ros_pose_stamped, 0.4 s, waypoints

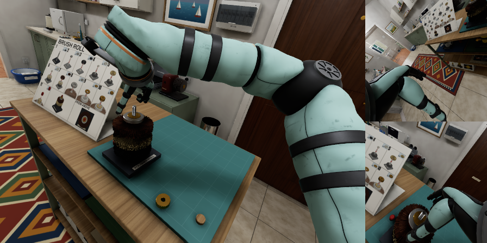R 629 -177 1051, 30 17 -94, 50 -87 0, 59, tips 13 -9 103, 13 88 104, 5 36 62. L 343 319 1100, 0 0 -100, -100 0 0, 81, tips 13 10 103, 18 -89 104, 3 -90 105. Base. Head -33 14. Camera 242 -50 1240, 70 -53 -48, -52 -84 17
right_pose: {position: {x: 0.6292, y: -0.1771, z: 1.0510}, orientation: {x: -0.951, y: -0.255, z: -0.168, w: 0.045}}
right_gripper: {position: 0.0587}
right_thumb: {thumb_x: 0.0132, thumb_y: -0.0089, thumb_z: 0.1034}
right_index: {index_x: 0.0129, index_y: 0.0884, index_z: 0.1040}
right_middle: {middle_x: 0.0050, middle_y: 0.0365, middle_z: 0.0623}
left_pose: {position: {x: 0.3429, y: 0.3193, z: 1.0995}, orientation: {x: -0.707, y: 0.707, z: -0.001, w: 0.000}}
left_gripper: {position: 0.0806}
left_thumb: {thumb_x: 0.0127, thumb_y: 0.0103, thumb_z: 0.1033}
left_index: {index_x: 0.0178, index_y: -0.0890, index_z: 0.1043}
left_middle: {middle_x: 0.0035, middle_y: -0.0895, middle_z: 0.1053}
base: {forward: 0.0000, left: 0.0000, turn_left: 0.000}
head: {pan: -0.579, tilt: 0.239}

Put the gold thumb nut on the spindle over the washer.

right_pose: {position: {x: 0.5788, y: -0.1804, z: 1.0319}, orientation: {x: -0.970, y: -0.200, z: -0.133, w: 0.039}}
right_gripper: {position: 0.0404}
right_thumb: {thumb_x: 0.0130, thumb_y: 0.0015, thumb_z: 0.1046}
right_index: {index_x: 0.0129, index_y: 0.0788, index_z: 0.1052}
right_middle: {middle_x: 0.0050, middle_y: 0.0365, middle_z: 0.0624}
base: {forward: -0.0001, left: 0.0000, turn_left: 0.000}
